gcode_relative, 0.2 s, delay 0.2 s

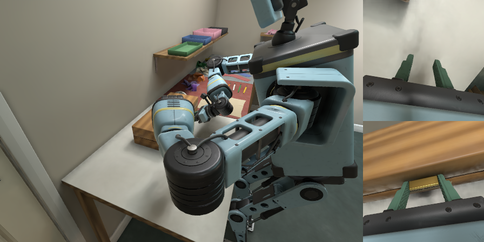R 439 -39 857, 84 0 -55, 0 -100 -1, 60. L 389 281 894, 0 1 -100, -100 -3 0, 43. Base. Camera 177 738 1374, 30 -78 -55, -93 -38 3

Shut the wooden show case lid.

T1 G91 G1 X-0.3 Y0.1 Z-2.3 A0.0 B0.0 C0.0 S51.9
